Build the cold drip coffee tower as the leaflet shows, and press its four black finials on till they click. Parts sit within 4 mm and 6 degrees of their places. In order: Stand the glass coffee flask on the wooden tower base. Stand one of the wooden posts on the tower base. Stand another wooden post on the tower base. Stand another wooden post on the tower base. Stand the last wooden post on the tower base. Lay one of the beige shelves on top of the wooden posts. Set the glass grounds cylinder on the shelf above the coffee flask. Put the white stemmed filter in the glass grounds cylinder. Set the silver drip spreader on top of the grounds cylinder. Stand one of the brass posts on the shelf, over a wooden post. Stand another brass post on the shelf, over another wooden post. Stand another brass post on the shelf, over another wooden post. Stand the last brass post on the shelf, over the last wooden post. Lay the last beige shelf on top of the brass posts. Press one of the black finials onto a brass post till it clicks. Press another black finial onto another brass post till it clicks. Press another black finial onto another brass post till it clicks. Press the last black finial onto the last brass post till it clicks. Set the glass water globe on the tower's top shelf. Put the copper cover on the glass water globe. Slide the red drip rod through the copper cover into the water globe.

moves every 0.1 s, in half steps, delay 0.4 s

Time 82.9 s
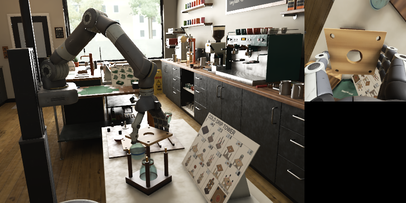C514 R490600516501600501571499571146t500413676i530581678m500581678r470581679e432476574

R500508500e503504499
Re502502501
hold
hold
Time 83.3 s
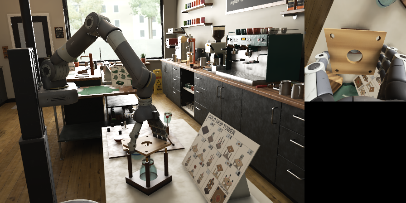C514 R489609514500600501571499571146t500413676i530581678m500581678r470581679e434480571

hold
R500500500
R500502500501500498500
R500504500
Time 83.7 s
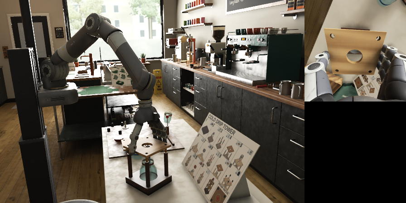C514 R489610514500600501571499571146t500413676i530581678m500581678r470581679e435481571

R500504500
R499506502498500499500
R499508502
R500508500
R500508500
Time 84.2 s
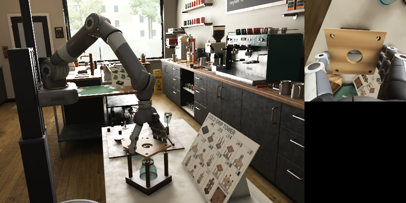C514 R489611514501600501571499571146t500413676i530581678m500581678r470581679e435481571

R500508500
R500510500
R500510500
R500508500t500512504i500492502r500493502
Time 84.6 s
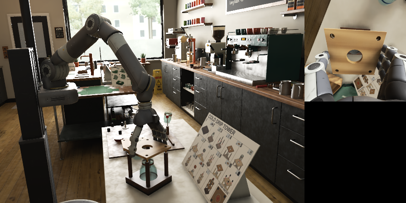C514 R489613514501600500571499571146t500413676i530581678m500581678r470581679e435482571

R500508500
R500508500
R498510499
R498510499
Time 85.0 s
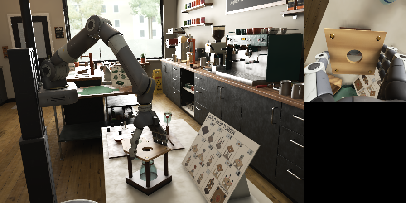C514 R489615514501600500571499571146t500413676i530581678m500581678r470581679e436483570

R500508500
R500506500
R500500500
hold
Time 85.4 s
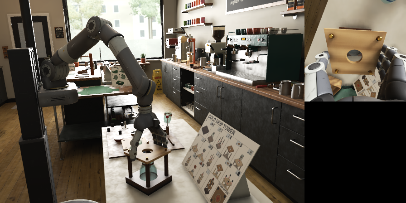C514 R489617514501600500571499571146t500412676i530581678m500581678r470581679e436484570

hold
hold
hold
hold
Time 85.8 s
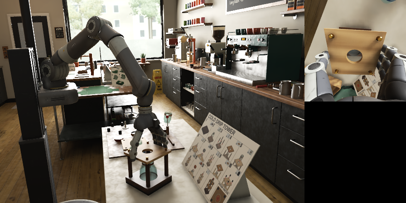C514 R489617514501600500571499571146t500412676i530581678m500581678r470581679e436485569

Rt500511504i500494502r500495501
Rt500510504i500496501m500494502r500497501
Rt500506503i500505499m500498502r500506498
Rt500501501i500522493m500504501r500526491
Rt500498500i500531487m500504500r500531487
Ri500530485m500506500r500528485
Ri500520487m500505499r500517489
Rt500498500i500511491r500512491
Rt500497500i500507494r500507494
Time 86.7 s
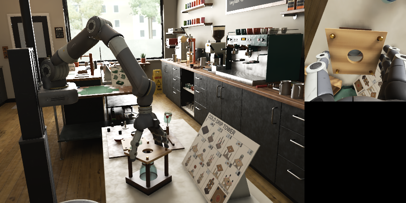C514 R489617514501600500571499571150t500412677i530595675m500585679r470598674e436485570

Rt500498499
Rr500502498
R498494499
R498474499
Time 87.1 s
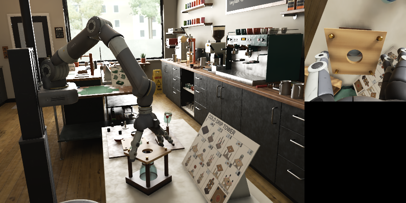C514 R489617514501600500571499571152t500409676i530621660m500590678r470622660e436485570

R499452504
R501438515
R507436532
R510448560500498500500
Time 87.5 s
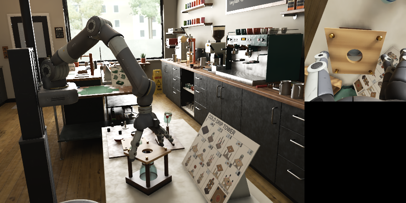C514 R489616514501600500571499571152t500408676i530624657m500590678r470624657e436484570

R513464584500494500500t500506500m500495500
R516480598500492500500t500513500m500488500
R517492602500488500500t500512500m500488500
R517498604502486501500t500510500m500489500
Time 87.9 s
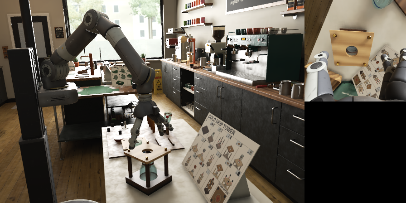C514 R489603519502600500571499571152t500407676i530624657m500590678r470624657e432476574

R517502604502484501500t500507500m500489500
R515502602500482500500t500506500m500489500e500488552
R517504604500484500500t500506500m500489500
R517502604500484500500t500507500m500489500
